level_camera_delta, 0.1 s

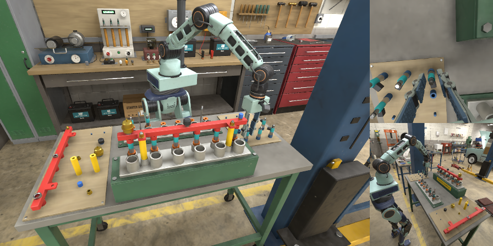R 314 511 740, -1 100 0, -90 -1 -43, 31. Base. Camera 567, 1 54 84, 100 -3 0

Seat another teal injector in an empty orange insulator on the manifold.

R500500500500500500469
